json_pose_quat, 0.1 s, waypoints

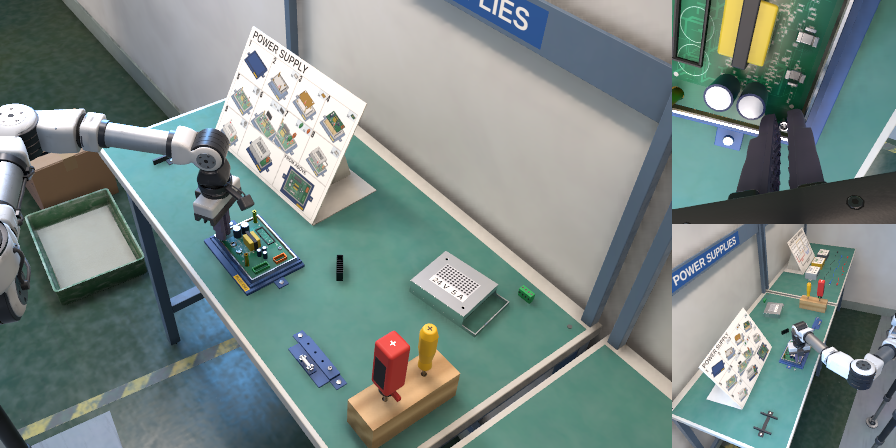R 681 165 36, 0 0 -100, -81 -59 0, 8. Base. Camera 374 -879 1094, 35 62 -70, 87 -49 0
{"arm": {"position": [0.681, 0.165, 0.036], "rotation": [0.001, -0.891, 0.453, -0.001], "gripper": 0.008}, "base": [0.000, 0.000, 0.000]}

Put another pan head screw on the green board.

{"arm": {"rotation": [0.001, -0.891, 0.454, -0.002], "gripper": 0.019}}
